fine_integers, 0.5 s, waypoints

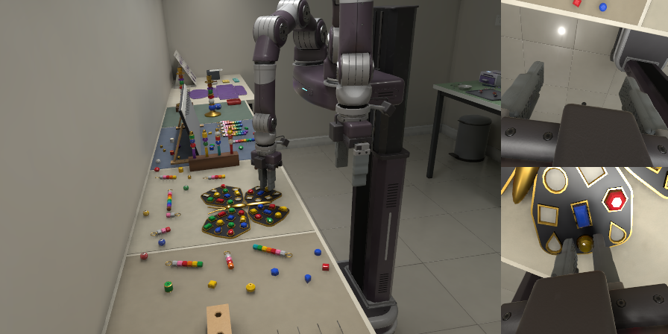R 288 89 28, 0 -1 -100, 69 -72 1, 22. L 162 492 240, 0 0 -100, 0 -100 0, 94. Base. Camera 470 1239 599, -10 -91 -40, -99 14 -6
28797,8863,2798,29101,11641,-68,2237,16245,49185,24040,31385,-7,-5,9400,0,0,0

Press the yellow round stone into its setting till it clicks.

27454,10039,2653,29014,11706,-148,2237,16238,49176,24040,31428,-1,-15,9400,-35,22,0
